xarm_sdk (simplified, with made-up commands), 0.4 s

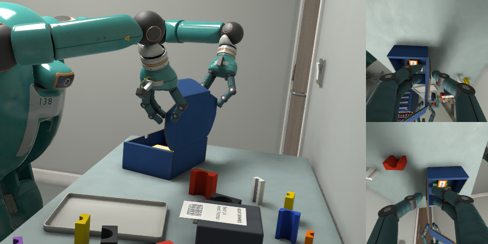R 554 -169 175, 11 48 -87, -98 19 -3, 17, tips 0 -18 144, 12 17 146, -12 17 145. L 607 144 176, -6 -48 -88, 98 -18 3, 20, tips 0 18 145, 12 -19 146, -12 -18 147. Base. Camera 851 -1198 393, -24 95 -21, 96 26 9
right.set_servo_cartesian([553.6, -169.0, 175.5, -178.3, 29.2, -100.0])
right.set_gripper_position(117)
right.move_thumb(0.0, -17.7, 144.1)
right.move_index(11.5, 16.7, 145.6)
right.move_middle(-11.5, 16.7, 145.4)
left.set_servo_cartesian([607.0, 144.3, 176.4, 177.7, 28.6, 78.6])
left.set_gripper_position(132)
left.move_thumb(0.0, 18.5, 145.2)
left.move_index(11.5, -18.5, 146.2)
left.move_middle(-11.5, -17.9, 146.6)
base.move(0.0, 0.0, 0.0)

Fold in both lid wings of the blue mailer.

right.set_servo_cartesian([554.0, -166.1, 168.5, -178.4, 29.2, -100.0])
right.set_gripper_position(0)
right.move_thumb(0.0, -13.6, 143.8)
right.move_index(11.5, 12.7, 145.5)
right.move_middle(-11.5, 12.8, 145.3)
left.set_servo_cartesian([606.2, 140.1, 169.0, 178.0, 28.5, 78.8])
left.set_gripper_position(38)
left.move_thumb(0.0, 13.0, 144.4)
left.move_index(11.5, -14.7, 145.3)
left.move_middle(-11.5, -13.1, 145.7)
base.move(-0.1, 0.1, 0.0)
